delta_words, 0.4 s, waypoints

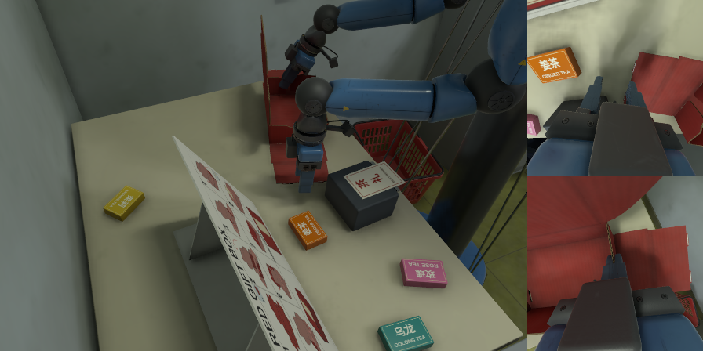R 62 693 1059, -49 87 -4, -8 0 100, 2. L 93 691 658, -3 100 -5, -6 5 100, 46. Base. Camera 1537, 0 72 70, 100 0 0

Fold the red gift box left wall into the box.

R right 2 down 5 tipaway 0 open 2 L left 1 down 11 near 4 tipright 2 close 10 B501500500
